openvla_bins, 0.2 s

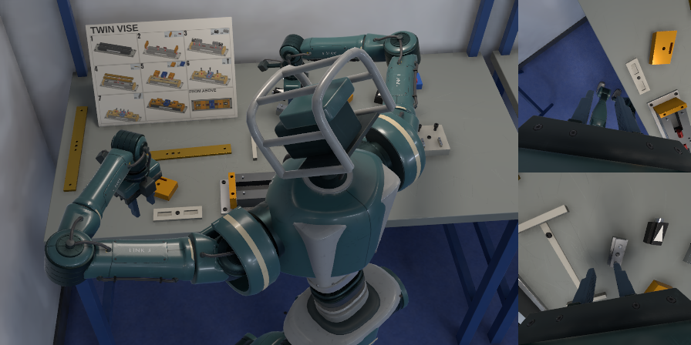R 96 -199 1954, 2 66 75, 4 -75 66, 33. L -277 78 1573, 1 65 76, 63 -60 50, 39. Base. Camera 1409, -1 -66 -75

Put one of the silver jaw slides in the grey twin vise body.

126 119 143 129 165 171 76 128 128 128 128 128 128 90 128 128 128
